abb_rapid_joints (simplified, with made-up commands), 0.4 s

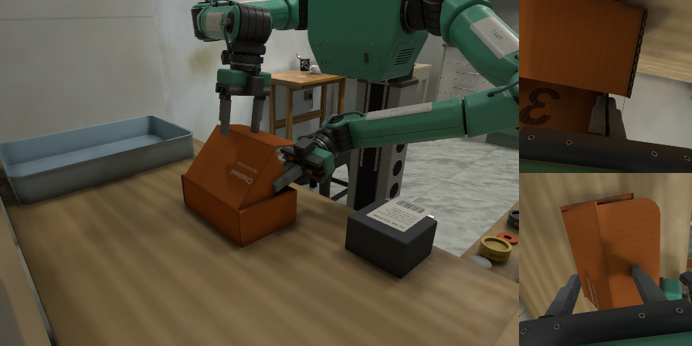R joints 86 1 -89 72 78 -87 -18, 645 104 197, 16 0 -99, -99 1 -16, 73. L joints 56 49 -91 113 -20 -64 100, 646 217 104, 95 -1 -30, 1 100 -2, 2. Torso joints 651. Base. Camera 1097 690 423, -59 -69 -41, -75 66 -2
T_ROB_R: MoveAbsJ [86.4,1.4,-88.9,72.4,77.5,-86.9,-18.3], v10, fine, tool0;
T_ROB_R: g_MoveTo 73.0;
T_ROB_L: MoveAbsJ [55.6,49.4,-90.8,112.9,-19.8,-64.2,100.3], v10, fine, tool0;
T_ROB_L: g_MoveTo 2.1;
Set_torso [651.3];
Set_base [0.0,0.0,0.0];

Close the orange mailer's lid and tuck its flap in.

T_ROB_R: MoveAbsJ [84.5,0.3,-90.9,68.6,74.1,-83.5,-20.2], v50, fine, tool0;
T_ROB_R: g_MoveTo 72.4;
T_ROB_L: MoveAbsJ [56.5,49.5,-90.5,113.2,-16.5,-64.0,99.0], v20, fine, tool0;
T_ROB_L: g_MoveTo 0.0;
